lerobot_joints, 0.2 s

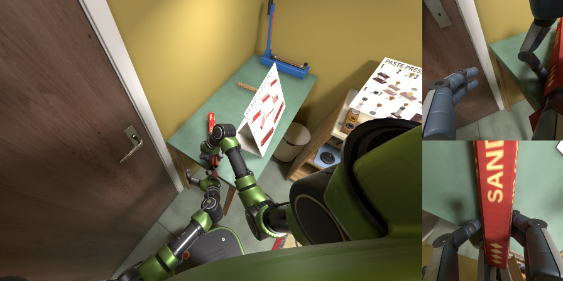R joints -1 1 101 32 -92 109, 482 -174 841, -3 -11 -99, -25 -96 12, 20, tips 0 -23 143, 12 14 143, -12 13 142. L joints -63 -5 87 -60 -43 161, 447 -69 855, 89 33 -32, 24 -92 -30, 119, tips 0 103 127, 12 -33 147, -12 -33 147. Torso joints 667. Base. Head -20 57. Camera 97 -23 1660, 51 -19 -84, -34 -94 0
{"right_j1.pos": -0.5, "right_j2.pos": 1.5, "right_j3.pos": 100.7, "right_j4.pos": 32.2, "right_j5.pos": -92.1, "right_j6.pos": 108.9, "right_grip.pos": 16, "right_thumb_x.pos": 0.0, "right_thumb_y.pos": -23.1, "right_thumb_z.pos": 143.3, "right_index_x.pos": 11.5, "right_index_y.pos": 14.3, "right_index_z.pos": 142.5, "right_middle_x.pos": -11.5, "right_middle_y.pos": 13.0, "right_middle_z.pos": 142.3, "left_j1.pos": -63.2, "left_j2.pos": -5.5, "left_j3.pos": 87.4, "left_j4.pos": -60.4, "left_j5.pos": -42.8, "left_j6.pos": 161.4, "left_grip.pos": 95, "left_thumb_x.pos": 0.0, "left_thumb_y.pos": 103.4, "left_thumb_z.pos": 126.9, "left_index_x.pos": 11.5, "left_index_y.pos": -33.1, "left_index_z.pos": 146.8, "left_middle_x.pos": -11.5, "left_middle_y.pos": -32.6, "left_middle_z.pos": 146.9, "t1.pos": 667.5, "forward.pos": 0.0, "left.pos": 0.0, "turn_left.pos": 0.0, "pan.pos": -20.1, "tilt.pos": 57.2}

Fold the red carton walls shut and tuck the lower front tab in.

{"right_j1.pos": -0.2, "right_j2.pos": 1.5, "right_j3.pos": 100.9, "right_j4.pos": 32.1, "right_j5.pos": -92.7, "right_j6.pos": 108.9, "right_grip.pos": 7, "right_thumb_x.pos": 0.0, "right_thumb_y.pos": -12.1, "right_thumb_z.pos": 141.3, "right_index_x.pos": 11.5, "right_index_y.pos": 17.3, "right_index_z.pos": 144.5, "right_middle_x.pos": -11.5, "right_middle_y.pos": 18.0, "right_middle_z.pos": 145.3, "left_j1.pos": -63.2, "left_j2.pos": -4.0, "left_j3.pos": 84.2, "left_j4.pos": -59.4, "left_j5.pos": -46.3, "left_j6.pos": 157.7, "left_grip.pos": 82, "left_thumb_x.pos": 0.0, "left_thumb_y.pos": 89.7, "left_thumb_z.pos": 138.6, "left_index_x.pos": 11.5, "left_index_y.pos": -33.4, "left_index_z.pos": 147.0, "left_middle_x.pos": -11.5, "left_middle_y.pos": -32.3, "left_middle_z.pos": 146.9, "t1.pos": 666.9, "forward.pos": -0.1, "left.pos": -0.1, "turn_left.pos": 0.0, "pan.pos": -20.2, "tilt.pos": 57.2}
